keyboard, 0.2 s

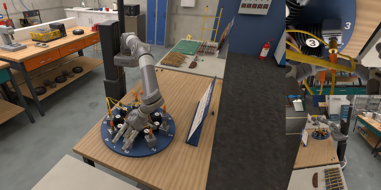R -85 677 652, -46 88 14, -36 -4 -93, 8, tips 0 -17 157, 30 95 176, 0 14 160, -30 96 176. Base. Camera 1644, 0 56 83, 100 0 0

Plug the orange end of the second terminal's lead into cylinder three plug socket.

> f4 x8
